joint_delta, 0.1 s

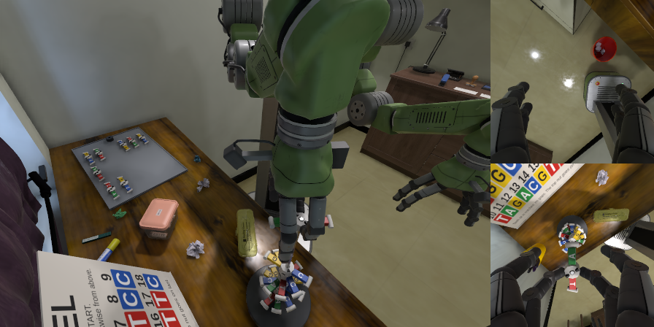R joints -23 49 43 26 114 160 -63, 614 44 302, -2 6 -100, -95 -30 0, 92, tips 18 -55 147, 18 52 149, -18 17 146, -18 -18 146. L joints 35 -36 85 70 105 165 160, 358 390 156, 0 0 -100, 0 -100 0, 126, tips 18 74 147, 18 -74 147, -18 -74 147, -18 74 147. Torso joints 690. Base. Camera 840 27 579, -76 -19 -63, -27 96 3

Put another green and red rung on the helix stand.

R518469500517592446548501t500501500i500500500m500485494r500515494 L499497508495499501500500 T498 B500500500
